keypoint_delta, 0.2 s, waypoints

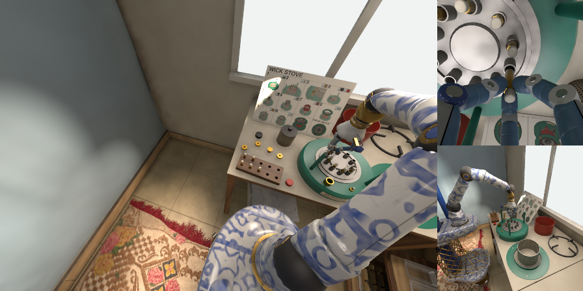R 495 577 401, 1 100 0, -73 1 68, 7, tips 0 -12 146, 10 5 146, -9 5 146. Base. Camera 1519, 0 81 58, 100 0 0

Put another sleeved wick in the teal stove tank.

R500504499495500505505500496t500509495i487491492m513494492 B500500500
